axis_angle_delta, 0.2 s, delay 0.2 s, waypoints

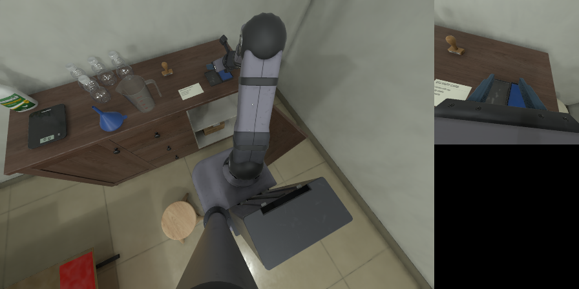R 643 -153 856, 77 9 -63, 13 -99 2, 70. Camera -9 125 1431, 34 -15 -93, -41 -91 0

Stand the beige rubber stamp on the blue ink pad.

position: 5.9 14.2 1.9; rotation: -0.07 0.16 0.98 22.3
